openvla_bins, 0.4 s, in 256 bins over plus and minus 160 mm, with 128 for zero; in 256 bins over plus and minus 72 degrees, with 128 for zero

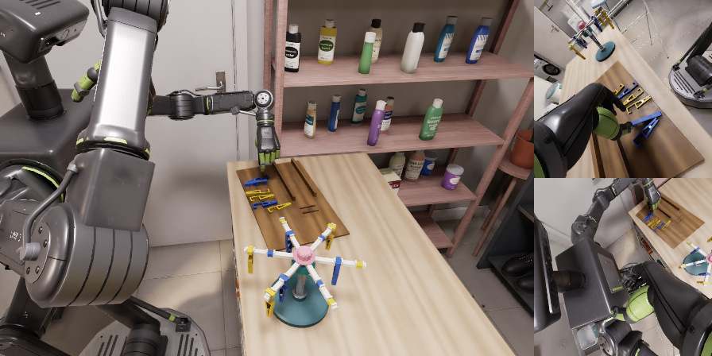R -280 -126 559, -84 45 32, 39 9 91, 49, tips 15 15 124, 21 79 125, 4 79 125, -12 80 122, -27 82 110. L -19 -45 1188, -6 81 59, -17 -59 79, 12, tips 15 -28 125, 15 -67 125, 6 -43 74, -10 -40 66, -22 -40 59. Base. Camera 759, 2 -81 -59

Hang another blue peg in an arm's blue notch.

128 128 128 128 128 128 132 128 128 128 128 128 128 128 128 128 128 128 128 128 128 128 118 150 143 130 140 123 32 128 128 128 128 128 128 128 128 128 128 128 128 128 128 128 128 128 128
